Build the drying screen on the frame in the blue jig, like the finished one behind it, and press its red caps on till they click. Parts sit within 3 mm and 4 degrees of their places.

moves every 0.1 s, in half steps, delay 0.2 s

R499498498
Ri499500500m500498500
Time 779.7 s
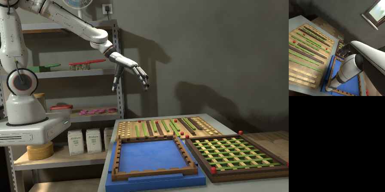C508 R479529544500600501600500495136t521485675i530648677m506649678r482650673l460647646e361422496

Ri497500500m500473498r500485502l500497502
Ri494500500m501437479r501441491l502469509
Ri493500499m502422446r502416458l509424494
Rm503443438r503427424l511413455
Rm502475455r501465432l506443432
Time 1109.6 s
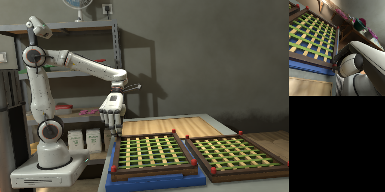C508 R464579520501600500480500402009t521551677i534582678m509580677r486560580l469559572e371484522

R499494498t500499499i500502499m500503499
R499494498t500498500i500503500m500503500
R499488498t500493500i500506500m500507501r500499505l501498505
R500480500t500494500i500505500
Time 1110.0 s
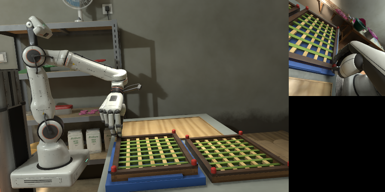C508 R463578520501600500480500402014t521548677i534584678m509582677r486559580l468559572e371484522

R500470500t500497500m500505501r500499510l502497505
R499460498l501499506
R499450498t501496500i500505500m500506500r500500506l501499505
R497444500t501490500i500511500m500511500l500500505
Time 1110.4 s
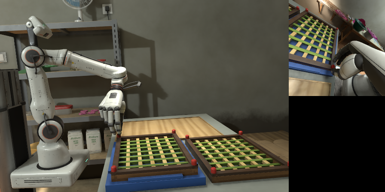C508 R463573520501600500480500402024t521543677i534589678m509588678r486557588l470556578e369484521

R493442501r500500503
R490444501l500500502
R482458500
R474474500
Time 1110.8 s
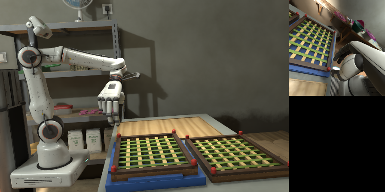C508 R462560520501600500480501402044t522534677i534600678m509599678r486557593l470555584e366484520

R473488502
R477496501
R486500502
hold
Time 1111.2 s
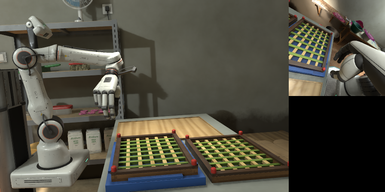C508 R457556520501600500480500402045t522534677i534600678m509600678r486557594l470555584e361485518

hold
hold
hold
hold
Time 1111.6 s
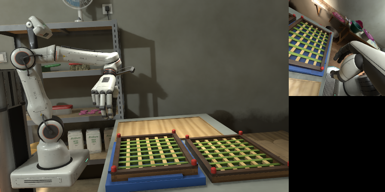C508 R456556520501600500480500402045t522534677i534600678m509600678r486557594l470555584e361485518

hold
hold
hold
hold
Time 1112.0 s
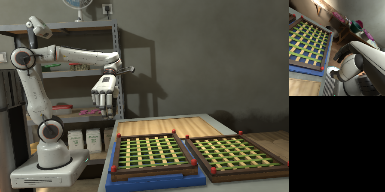C508 R456556520501600500480500402045t522534677i534600678m509600678r486557594l470555584e361485518

hold
hold
hold
hold
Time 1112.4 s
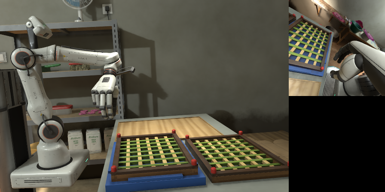C508 R456556520501600500480500402045t522534677i534600678m509600678r486557594l470555584e361485518

done
